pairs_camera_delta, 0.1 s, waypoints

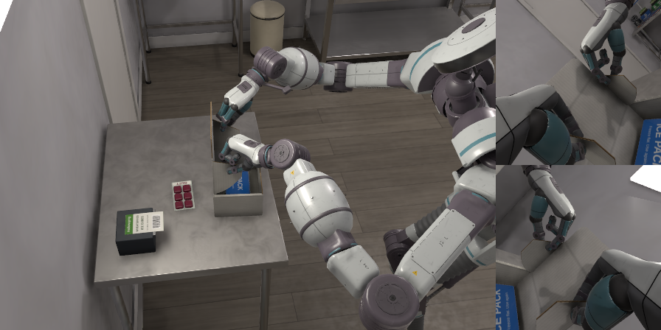R -74 -126 1649, -45 75 49, -53 21 -82, 0, tips 21 48 152, 25 68 153, 9 56 79. L -58 5 1522, -47 55 69, 66 74 -13, 0, tips 21 -47 151, 25 -70 152, 9 -56 78. Base. Camera 1296, 0 -71 -71

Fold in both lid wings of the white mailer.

R: position x=-1 y=+7 z=-8 rotation rx=-4.6 ry=+8.5 rz=+6.7 thumb thumb_x=+2 thumb_y=+11 thumb_z=-3 index index_x=+1 index_y=-9 index_z=-3 middle middle_x=+0 middle_y=-1 middle_z=+1 | L: position x=-3 y=-7 z=+7 rotation rx=+4.7 ry=-7.0 rz=-8.3 thumb thumb_x=+2 thumb_y=-8 thumb_z=-2 index index_x=+1 index_y=+7 index_z=-2 middle middle_x=+0 middle_y=+0 middle_z=+0 | base forward=+0 left=+0 turn_left=+0.0
